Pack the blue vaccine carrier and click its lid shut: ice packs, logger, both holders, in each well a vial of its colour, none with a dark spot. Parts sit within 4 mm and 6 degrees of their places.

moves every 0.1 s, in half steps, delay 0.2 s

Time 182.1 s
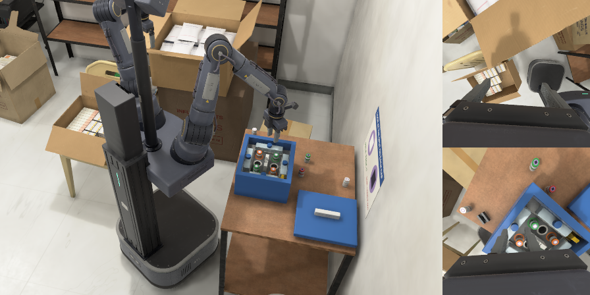C546 R560822579501600500550499413035e499714582 L410793718500600500570500429110e389712646

R467516596e474518551
R468536592e484524556
R471554590
R475564578
R478566570
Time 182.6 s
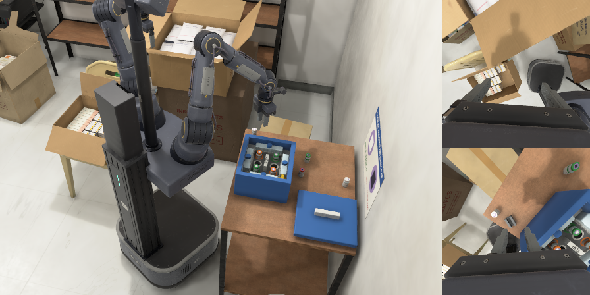C546 R552826606500600500550500413035e491718597 L410793718500600500570500429110e389712646

R484560548
R492554529
R495540513
R499526501
R500510497
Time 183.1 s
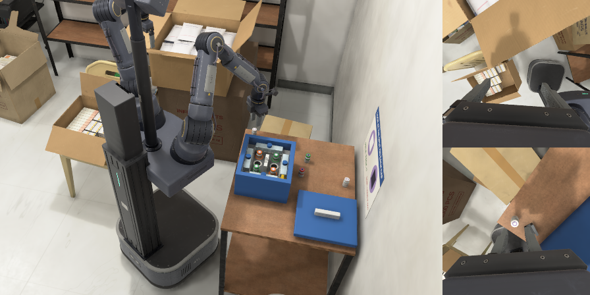C546 R547842622500600500550500413035e493727609 L410793718500600500570500429110e389712645

hold
hold
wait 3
R502498496
hold
hold
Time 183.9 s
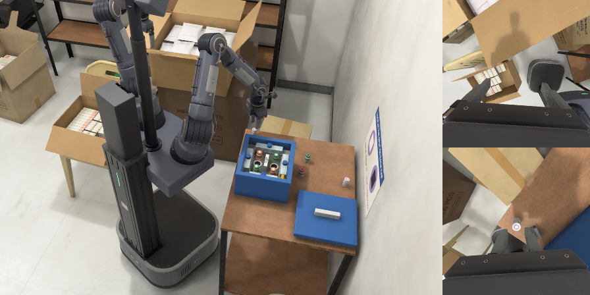C546 R547845623500600500550500413035e495729611 L410793718500600500570500429110e389712646

hold
R499514499e502512514
R500530497e511520520
R500540497e519524520
R500540497499500501500e522522515
R500536497
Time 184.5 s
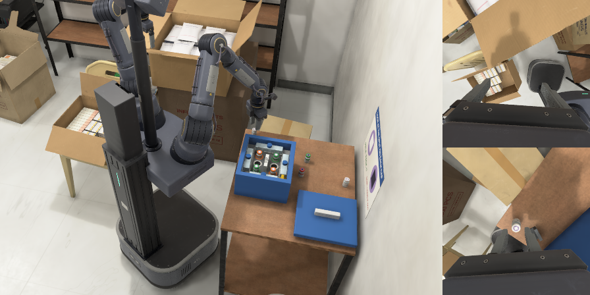C546 R547848623500600500550500413035e496731613 L410793718500600500570500429110e389712646

R499530496
R499516499
hold
hold
R500498497501500499480
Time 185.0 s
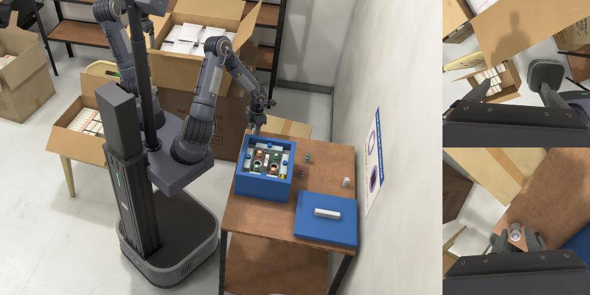C546 R547857623500600500549500413035e501735616 L410793718500600500570500429110e389713645

hold
R500496497
hold
hold
hold
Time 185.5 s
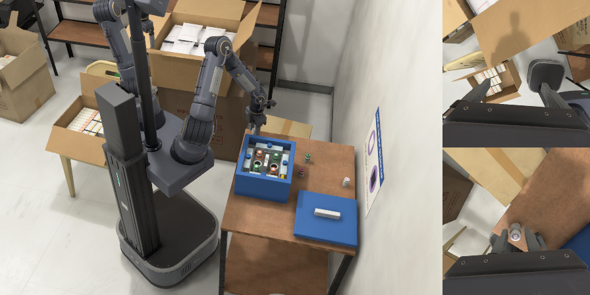C546 R547857622500600500550500413030e501735615 L410793718500600500570500429110e389713645

hold
R499500499500500500492
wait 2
R500478497
R500452494
R499428479
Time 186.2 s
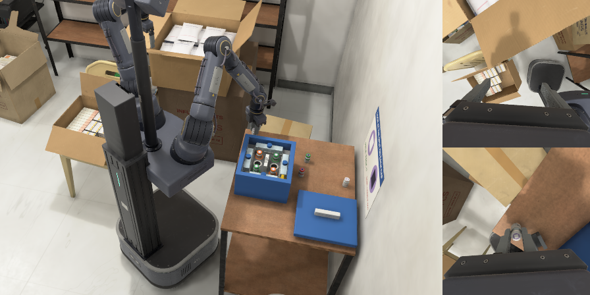C546 R547857623500600500550500413023e500735615 L410793718500600500570500429110e389713645

R500416462e463452455
R499408443e461446443
R498410433e464448435
R498412428e464452429
R498412428
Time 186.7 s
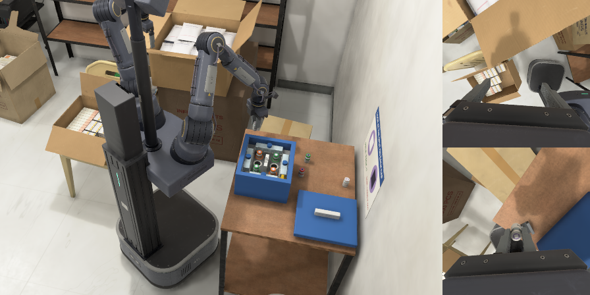C546 R547839616500600500550500413023e493724605 L410793718500600500570500429110e389712645

R498418428
R498432428
R497458415499500501500
R498484401e495484450
R498498392
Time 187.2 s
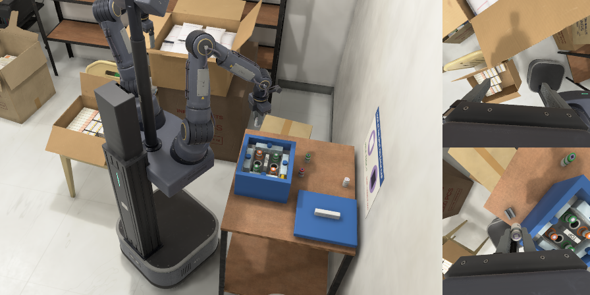C546 R546817598500600501549500413023e484713586 L410793718500600500570500429110e389712646

R498500387
R497506388
R498516392
R497538412
R498556436
